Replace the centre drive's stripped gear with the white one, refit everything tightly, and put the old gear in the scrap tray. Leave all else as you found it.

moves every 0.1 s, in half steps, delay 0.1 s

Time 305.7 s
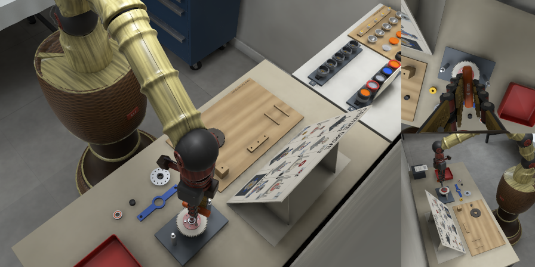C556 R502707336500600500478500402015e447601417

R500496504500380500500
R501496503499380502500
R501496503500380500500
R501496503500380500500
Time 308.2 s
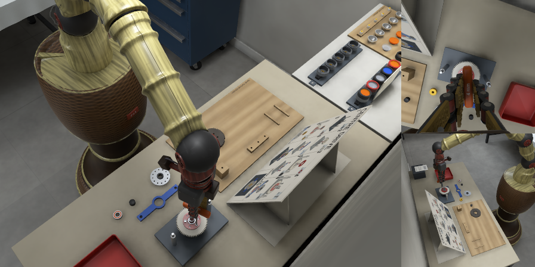C556 R502709336500600500446500416015e448602417

R498500503498626499500
R498500503500624500500
R498498503500624500500
R498498503498626499500
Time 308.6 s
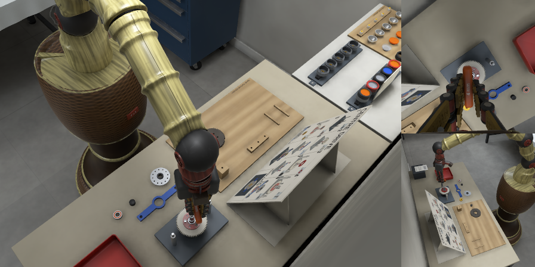C556 R502709336500600500400500499015e448601417

R498498503498626499500
R498500503498626499500
R501498503500626500500
R501498503500626500500
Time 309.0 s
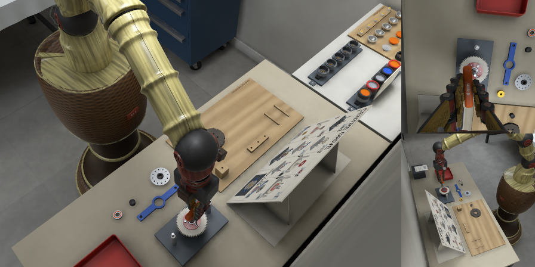C556 R502709337501600500428500570015e447601418

R501498503500624500500
R501498503500624500500
R499498502500626500500
R499498502500618500500
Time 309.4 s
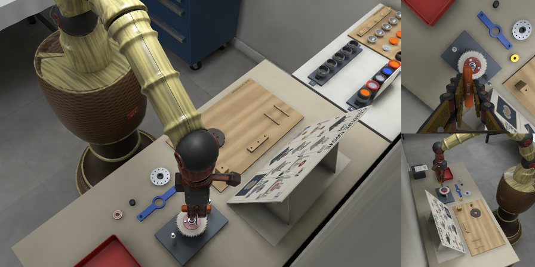C556 R502709336500600500508500600015e448601417

R498498503499576502500
R500498504499532502500
hold
hold
